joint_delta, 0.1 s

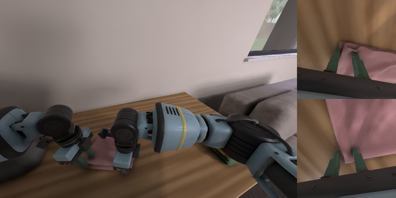R joints 121 4 -86 95 85 -87 5, 450 85 780, 1 12 -99, 100 -7 0, 30. L joints 125 58 -90 119 93 -84 147, 467 238 781, 0 -12 -99, 100 -7 1, 30. Torso joints 257. Base. Head 0 30. Camera 249 0 1182, 87 0 -50, 0 -100 0

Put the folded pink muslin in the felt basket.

R500499501515499498516515 L500509502520500499511514 B500500500
